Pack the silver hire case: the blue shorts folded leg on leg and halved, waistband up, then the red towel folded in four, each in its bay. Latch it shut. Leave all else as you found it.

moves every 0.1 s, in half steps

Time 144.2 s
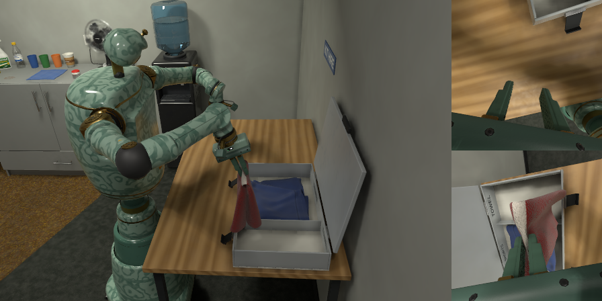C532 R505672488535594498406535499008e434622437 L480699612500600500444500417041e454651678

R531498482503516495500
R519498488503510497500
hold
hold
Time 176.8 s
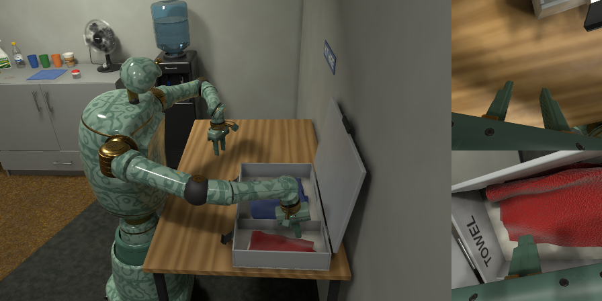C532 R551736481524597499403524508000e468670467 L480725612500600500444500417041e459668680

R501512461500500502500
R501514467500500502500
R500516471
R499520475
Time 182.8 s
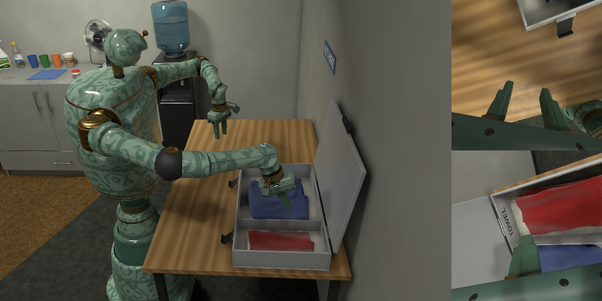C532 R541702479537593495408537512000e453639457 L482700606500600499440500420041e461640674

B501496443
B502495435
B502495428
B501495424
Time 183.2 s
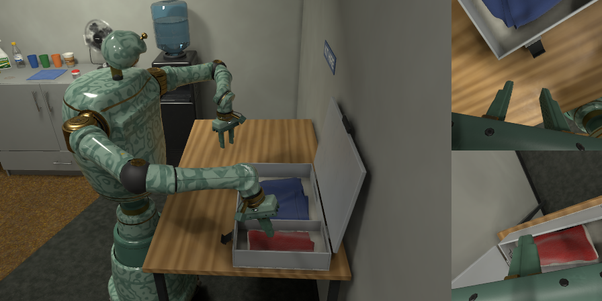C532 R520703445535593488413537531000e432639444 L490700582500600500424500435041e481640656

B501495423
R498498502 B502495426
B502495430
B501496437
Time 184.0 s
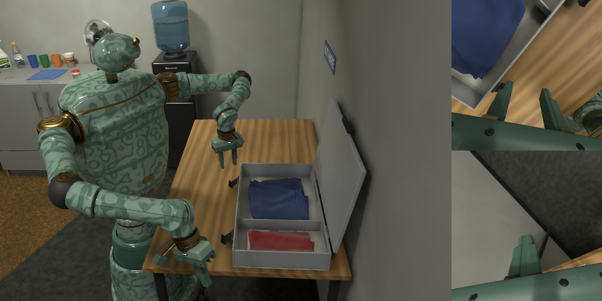C532 R476703404530593477427537557000e390639431 L491699544500600500407500463041e507640614

hold
hold
hold
hold
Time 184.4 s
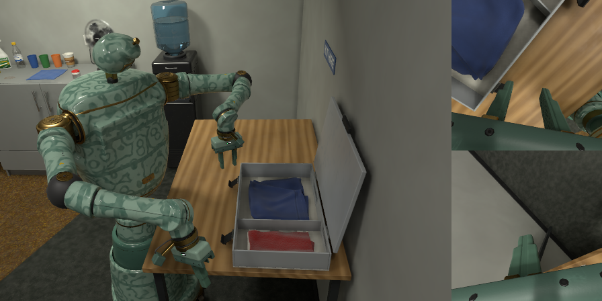C532 R475703405530593477427537557000e389639431 L491699544500600500407500463041e507640613

R493500505502500500510 L513484495501504496500
R487498511502500502500 L529468490502506490500
R485498513502500502500 L538458488503508488500
R482498514502500502507 L540456487503510486503
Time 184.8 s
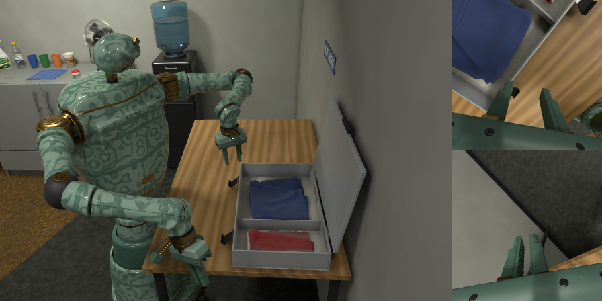C532 R473703406529593478427536558010e387639430 L496694542505600501406505466041e508636612

R482498516503500505500 L545452484505510487500
R480498516503500505507 L549448483506510485500
R480498518503500503500 L553446483504512484500
R477500519503500503508 L557446484504512482500
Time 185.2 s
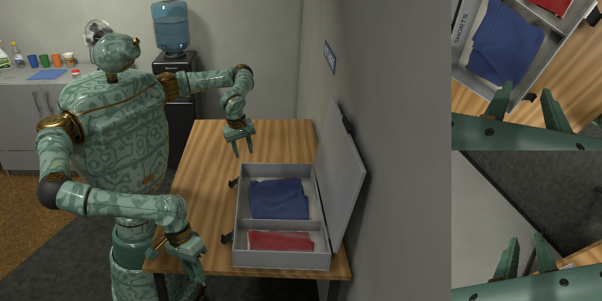C532 R470702410526594480426533558024e384638429 L506684539515599503405515474044e508631608

R477500519505500505500 L559444483504512482500
R477500519505500505509 L562442481504512481504
R477498521505500505500 L566442482504512481500
R475498521505500505508 L568442481504514481500
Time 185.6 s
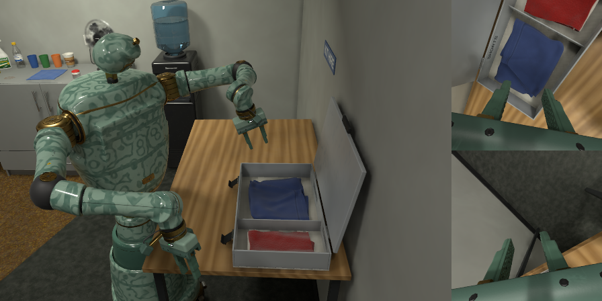C532 R464702414523596483425528560049e380637428 L522670535530595504406530485048e508625604

R475498521503500505500 L570444481504512481500
R475498521503500507509 L572444482503510480500
R475498521505500507500 L571444484500508482500
R476500523505500505508 L571446484498508481503
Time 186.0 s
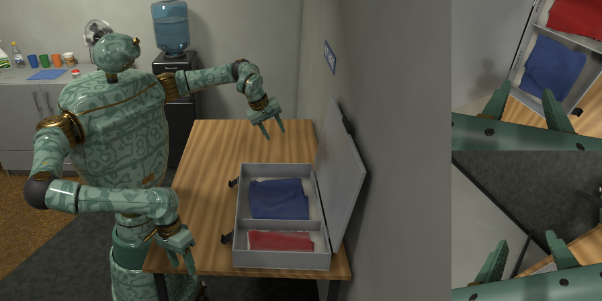C532 R459702419519597486424524560066e377635427 L537659531542591503410542493049e508623599

R474500523505500505500 L573448484501510480500
R475500519503500505507 L571450484501510480500
R477498519503500505500 L570454483500508482500
R477498519503500505507 L569458485500508484500
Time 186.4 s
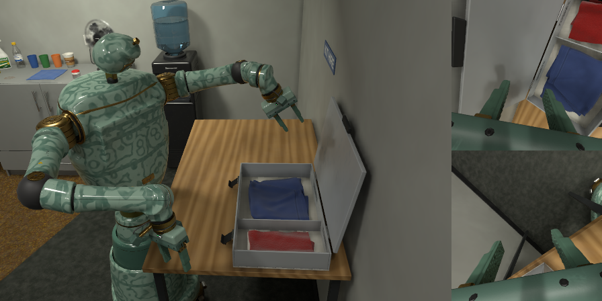C532 R454702423515598488423520561080e374635426 L553648527553585500415553499051e508622595

R480498518503500505500 L565460486500508484500
R480500516503500505505 L562462488500508484503
R480500516503500503500 L558464489500508484500
R482498514503500503505 L554468490499506485500
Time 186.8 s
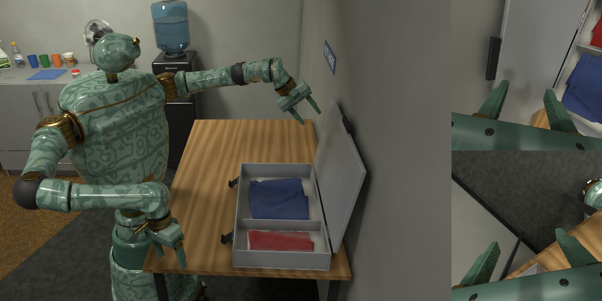C532 R450702426513599490423516561090e372634425 L566641525562579497421562504054e508622590

R484498515503500503500 L549472491499506487500
R487500513503500503500 L545476492499506487500
R490500508 L528486496
L509494498
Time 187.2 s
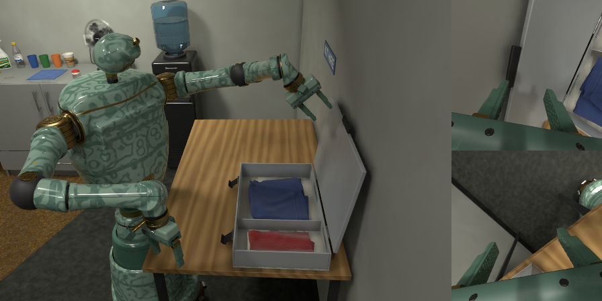C532 R447702428511599492422514561090e370634425 L574637524566575495425566506054e508622586

hold
hold
hold
hold
L508506500
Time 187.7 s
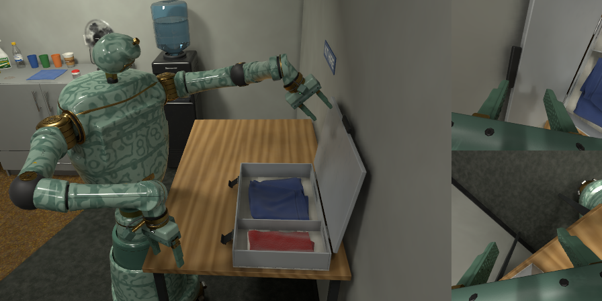C532 R447702428511599492422514561090e370634425 L574637524567574495426567506054e508622586

L519514498
L527520498
L531522499
L533524499
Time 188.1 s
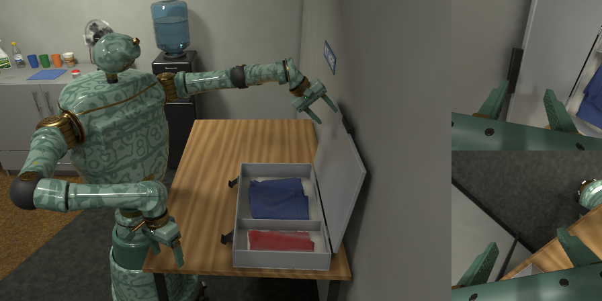C532 R447702428511599492422514561090e370634425 L578640523566575495426567505054e508624584

L533526497
L533526497
L531524497
L527520498
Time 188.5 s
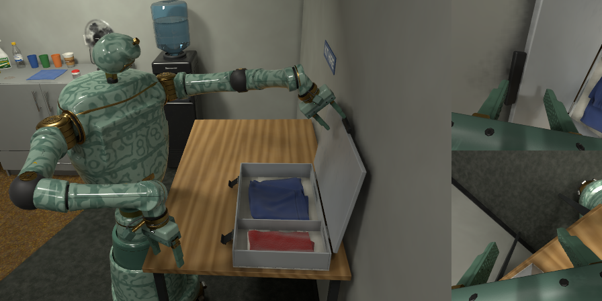C532 R447702428511599492422514561090e370634425 L586646523566575495426567505054e507626579

L523516499
L513508499
hold
hold
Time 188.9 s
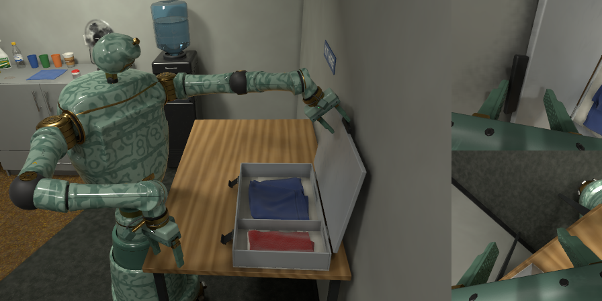C532 R447702428511599492422514561090e370634425 L590649522567574495426567505054e507626577

L500498502
hold
L506498501
L510500500
L513504499
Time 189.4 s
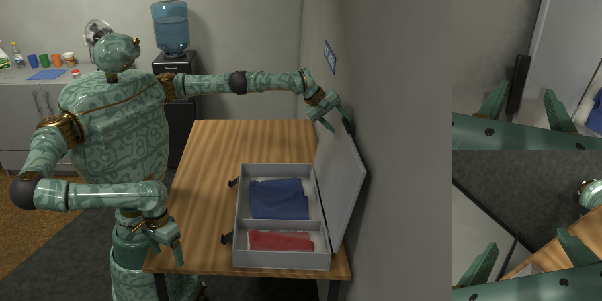C532 R447702428511599492422514561090e370634425 L591649523567574495426567505054e506626576

L511508498
L506512499
L502516500
L498516502
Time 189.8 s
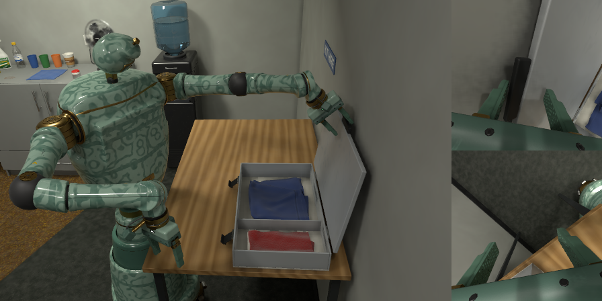C532 R447702428511599492422514561090e370634425 L593651522567574495426567505055e506627574

L493516503
L489514502502500502500
L487510503
L483500502501500504500
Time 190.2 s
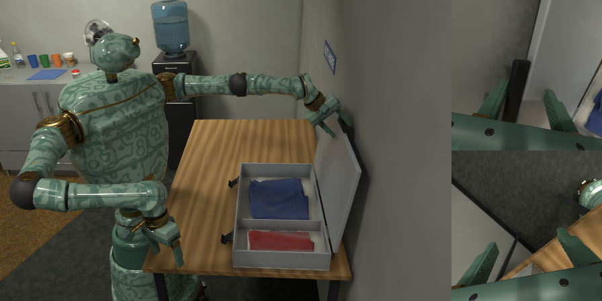C532 R447702428511599492422514561090e370634425 L591653522567574495426567506055e507628576

L479494503
L472492504499500506500
L466492505501500506497
L460496505500500508500
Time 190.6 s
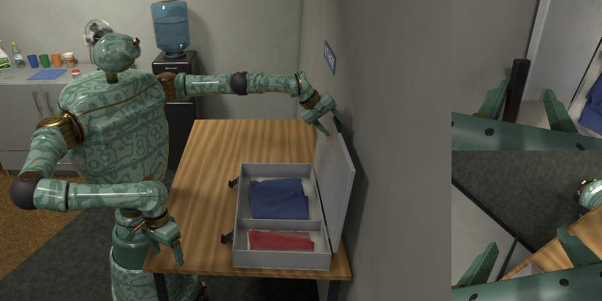C532 R447702428511599492422514561090e370634425 L585652523564577495424564506051e508628580

L456498504500500508500
L454498504501500506500
L454500506501500504496
L455502506501500504500
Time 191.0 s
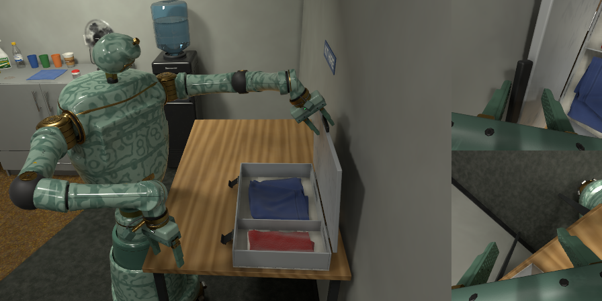C532 R447702428511599492422514561090e370634425 L576651524561579495421561506047e509629586

L456502504501500504500
L458502505
L460504505499500504500
L466504505
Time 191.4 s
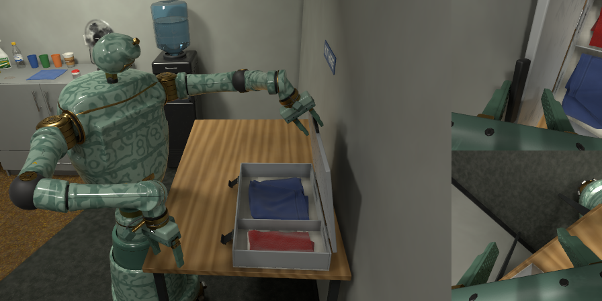C532 R447702428511599492422514561090e370634425 L567652524559580495420559506047e509629590

L473504502500500502497
L484502500
hold
hold
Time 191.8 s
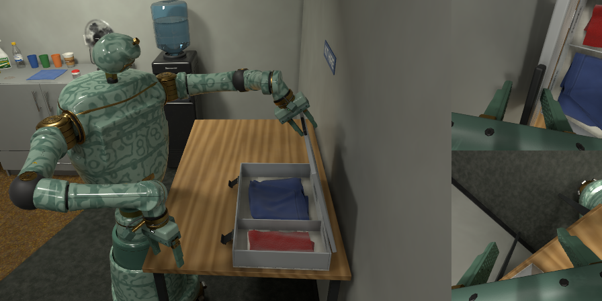C532 R447702428511599492422514561090e370634425 L563653524558581495419559506045e509630592

hold
L500500502
hold
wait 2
L487500503
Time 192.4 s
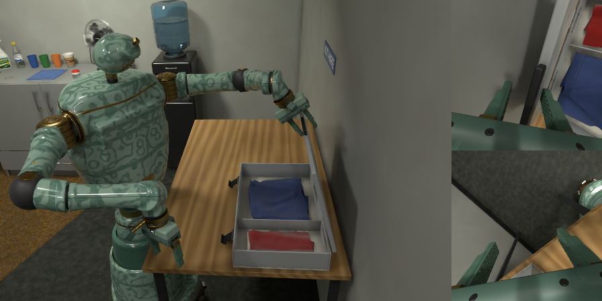C532 R447702428511599492422514561090e370634425 L563653525558581495419559506044e509630592

L472504504500498500497
L462506504500500500497
L460508503
L458512503500500500500
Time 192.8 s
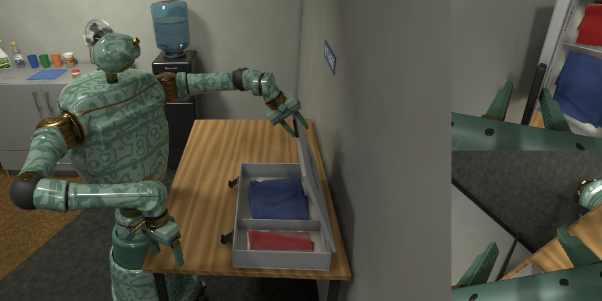C532 R447702428511599492422514561090e370634425 L555655525559581495419559506042e509630595

L456514504
L454516504
L452518503500500500497
L450520505
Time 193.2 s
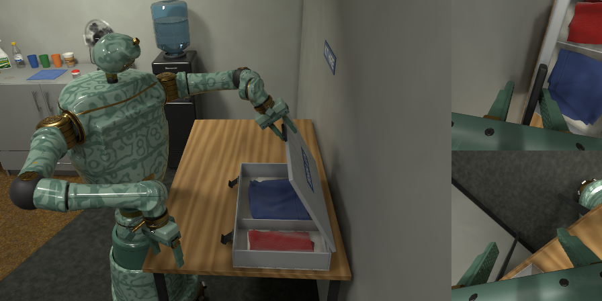C532 R447702428511599492422514561090e370634425 L545659526559581496420559506039e509630597

L448522504500500500500
L450526505500500498500
L450528505498500498500
L450532505498500498500
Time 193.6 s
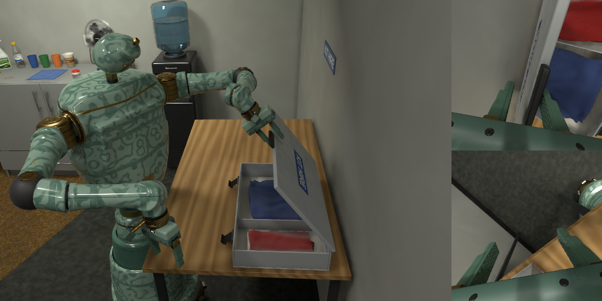C532 R447702428511599492422514561090e370634425 L535664527560580495421561506039e509631599

L450534505498500498500
L448538503501500496500
L450540503501500496500
L452542503499500496500
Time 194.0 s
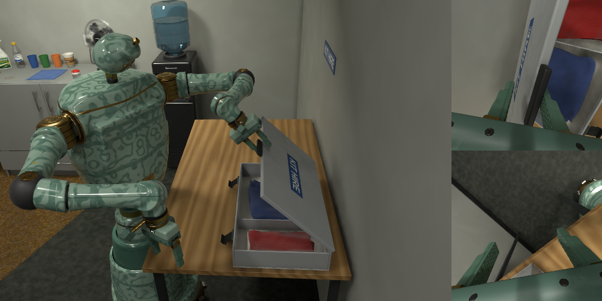C532 R447702428511599492422514561090e370634425 L524673527563578496423563506039e509633599

L454542504
L456544504498500498500
L458546505499500496503
L460546503499500496500
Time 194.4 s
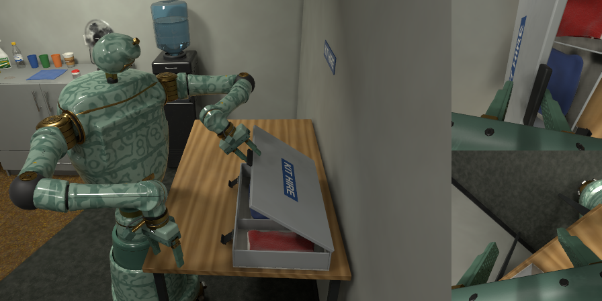C532 R447702428511599492422514561090e370634425 L515683528565576495425566505042e509636596

L463546502499500496500
L465548502499502496500
L469546503499502494500
L470546504
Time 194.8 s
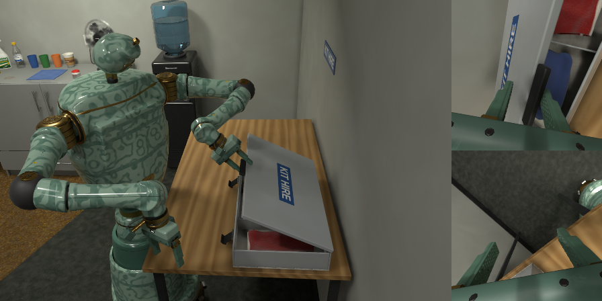C532 R447702428511599492422514561090e370634425 L508693529568573494427569506042e509640591

L475542502499500496503
L477542503499500496500
L479542503499500496500
L481540502
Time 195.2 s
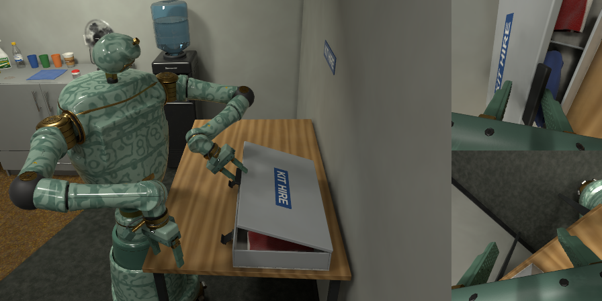C532 R447702428511599492422514561090e370634425 L504703529571570494430571505045e508646587

L484536500500500498500
L485534501500500498500
L487530501498500498500
L491518502
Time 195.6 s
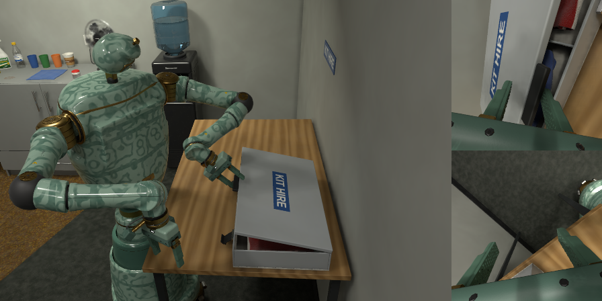C532 R447702428511599492422514561090e370634425 L501710529572569494431572505045e507651584

hold
hold
hold
L506502499500500498500
L511508498
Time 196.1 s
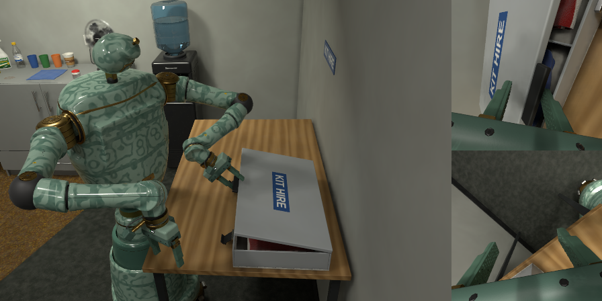C532 R447702428511599492422514561090e370634425 L501710529572569494431572505046e507652584

L510516500
L506524501
L502530500500500498500
L498534500
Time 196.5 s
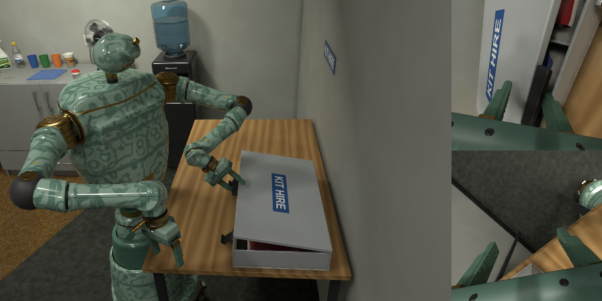C532 R447702428511599492422514561090e370634425 L502715529572569495432573506045e506655584

L496536501498500498500
L496536501
L496534501498500498500
L498530502
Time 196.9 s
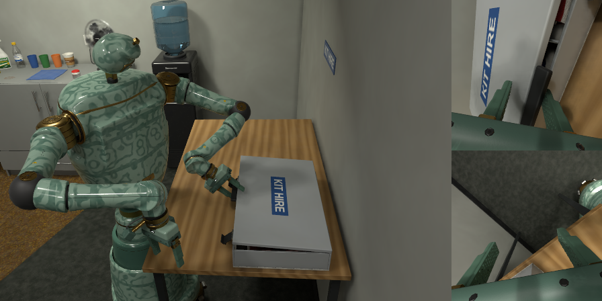C532 R447702428511599492422514561090e370634425 L501724529574567494433574505045e504660583

L498526502500500498500
L498522502
L500518502
L500516500
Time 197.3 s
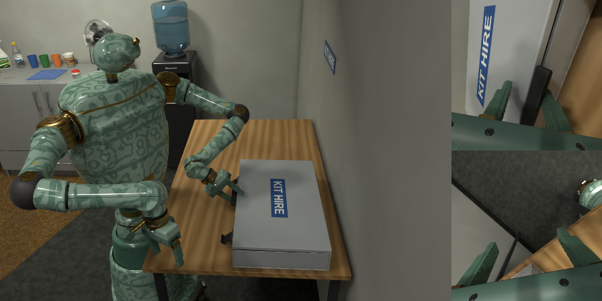C532 R447702428511599492422514561090e370634425 L501728529574567494433574505045e503663582

L500514500
L500512500
hold
L498502502
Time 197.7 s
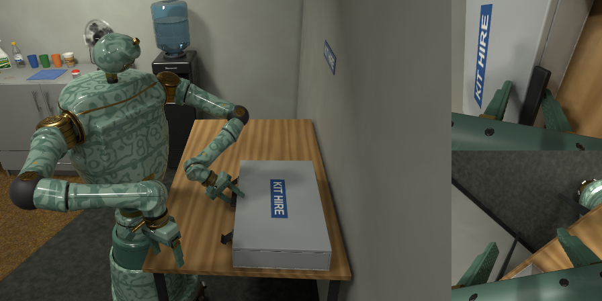C532 R447702428511599492422514561090e370634425 L501731529574567494433574505045e502665582

hold
hold
L488488499500500498505e500498492
L476478499498500498510e497500485
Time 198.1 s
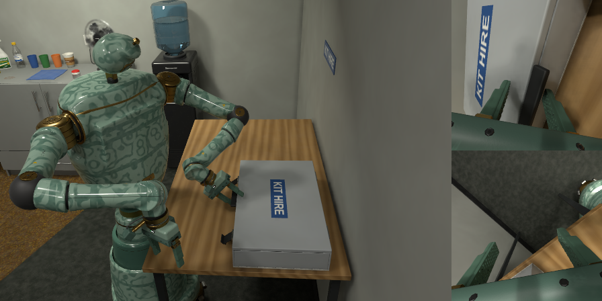C532 R447702428511599492422514561090e370634425 L499729529575566494434575506055e502665581

L470474497499500496500e494504482
L471478493499500494511e491508477
L473482484499498494500e487510468
L476488472499498494511e484508462
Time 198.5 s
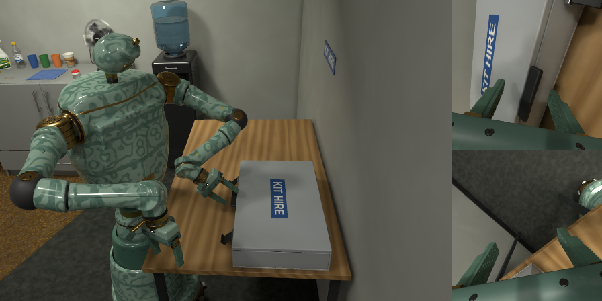C532 R447702428511599492422514561090e370634425 L494725527577563494437577505077e500666577

L477490458499500494500e481500447
L477492448499500494513e480484428
L479492440499500494500e477476423
L480494436499500494505e470474423
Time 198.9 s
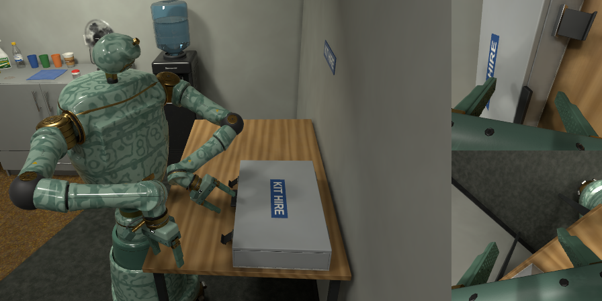C532 R447702428511599492422514561090e370634425 L489724515580559494441580504095e496664563

L481498440499500496500e467486437
L482500445499500496505
L485504449
L485508449499502496504
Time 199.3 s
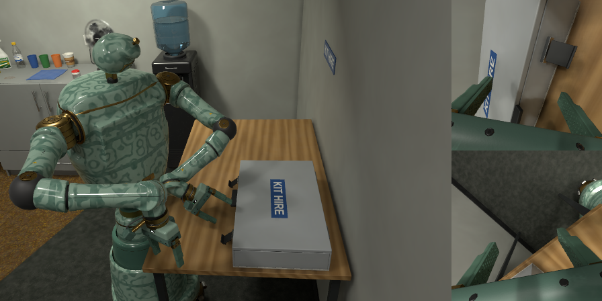C532 R447702428511599492422514561090e370634425 L486724504582557495443582504100e489663551

L487510450499502496500
L488512452499500496503
L489512457
L490514461498502498503
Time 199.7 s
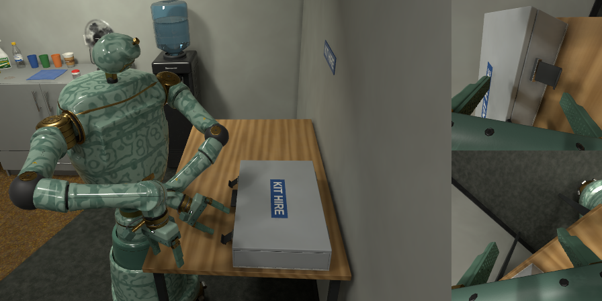C532 R447702428511599492422514561090e370634425 L484727493584554495446584504110e481666545

L494514464498502498500
L495512470
L496508483
L497502493
